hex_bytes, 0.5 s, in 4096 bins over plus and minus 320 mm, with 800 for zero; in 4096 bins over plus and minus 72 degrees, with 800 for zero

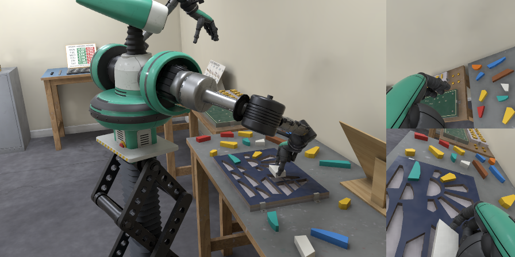R 290 611 1301, -28 96 4, 9 -2 100, 36, tips 15 11 125, 15 81 125, 6 44 68, -10 41 60, -21 40 55. L 49 164 1713, 0 100 0, -81 0 -59, 96, tips 15 12 123, 21 -106 124, 4 -106 125, -13 -107 122, -28 -104 102. Base. Camera 1522, -2 32 95, 100 5 0

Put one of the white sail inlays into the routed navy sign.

80981D85581D7FD7A5C687F77FC7FB8008008008008008008008008007FE8007F9800800800800800800000800800800800800800800800800800800800800800800800800800
